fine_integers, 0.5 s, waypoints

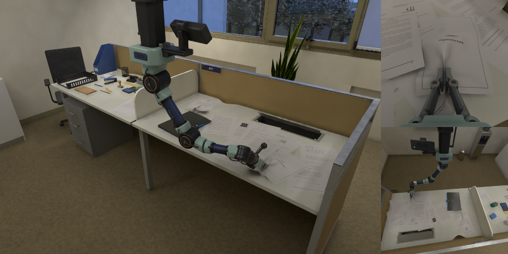R 544 265 786, 23 73 -64, 95 -30 0, 2. Base. Camera 1016 -888 1703, -58 65 -49, 76 65 -2
54435,26471,78623,-19925,-14562,-9309,215,0,0,0

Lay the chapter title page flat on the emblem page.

54390,26497,81536,-19913,-14566,-9290,533,-22,10,0
